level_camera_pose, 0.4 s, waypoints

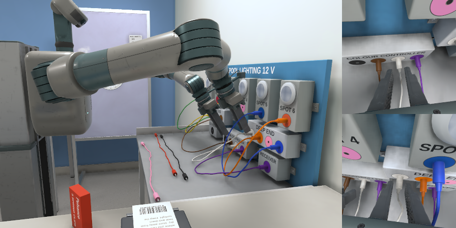R 294 223 909, 49 86 17, 20 8 -98, 26. L 244 276 1040, 53 84 -5, 19 -18 -97, 25. Base. Camera 388, 0 18 98, 100 0 0
R573556477549586517520508402026 L561569510553584495519482403025 B500500500

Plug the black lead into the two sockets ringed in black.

R561533473550586501489508401026 L539536522549586513548485414025
